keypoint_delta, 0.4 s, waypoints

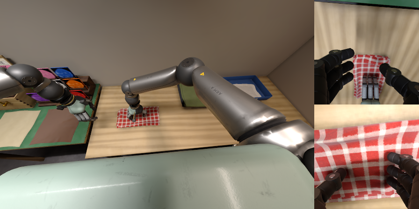R -138 694 331, -3 100 1, -100 -2 -9, 67, tips 0 -43 145, 23 42 147, 0 42 147, -23 41 146. L -375 547 277, 15 99 7, -8 -5 100, 42, tips 0 31 145, 23 -29 146, 0 -29 147, -23 -29 146. Base. Head -5 58. Camera 1479, 0 85 53, 100 0 0

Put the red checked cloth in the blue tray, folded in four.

R500506500504499500495499499t500500500i500501500m500500500r500500500 L500500500500500505501500496t500500500i500500500m500500500r500500500 B500500500
